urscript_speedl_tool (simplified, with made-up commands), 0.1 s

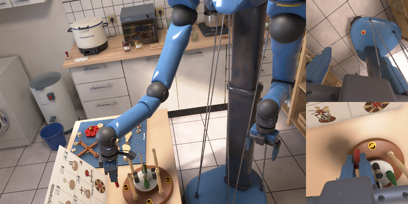R -279 833 684, -10 100 -1, -11 -1 99, 12. L 339 833 746, 0 100 0, -76 0 65, 94. Base. Camera 1008, -8 57 82, 99 14 0

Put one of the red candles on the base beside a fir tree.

right: speedl(in_tool([-0.155, -0.177, -0.007, 0.00, 0.00, 0.00]), a=5)
right: rq_move(254)
left: speedl(in_tool([0.000, 0.000, 0.000, 0.00, 0.00, 0.00]), a=5)
left: rq_move(0)
set_base([0.000, 0.000, 0.00])
